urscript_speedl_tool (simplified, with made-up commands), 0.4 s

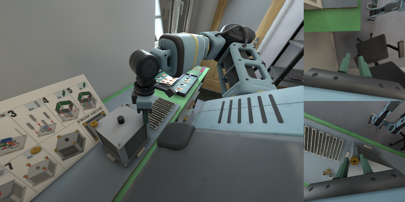R -23 304 285, -1 100 0, 0 0 -100, 33. L -395 193 -276, 0 100 0, 65 0 -76, 26. Base. Head -55 38. Camera 1277, 0 62 79, 100 0 0

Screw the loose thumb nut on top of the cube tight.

right: speedl(in_tool([0.001, 0.000, -0.001, -0.01, 0.00, -2.26]), a=5)
right: rq_move(178)
left: speedl(in_tool([0.000, 0.000, 0.000, 0.00, 0.00, 0.00]), a=5)
left: rq_move(195)
set_base([0.000, 0.000, 0.000])
set_head([0.00, 0.00])
